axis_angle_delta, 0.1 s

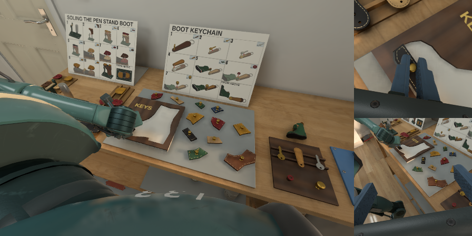R 300 -248 373, 20 91 -36, 98 -20 3, 110. L 314 413 50, 32 56 -76, 86 -51 0, 10. Base. Head 32 47. Camera 97 42 503, 58 36 -73, 53 -85 0

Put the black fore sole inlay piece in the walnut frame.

right position: 0.0 0.0 0.0
left position: 0.1 -0.1 -0.5; rotation: -0.63 -0.14 -0.76 0.1; gripper: 0.0
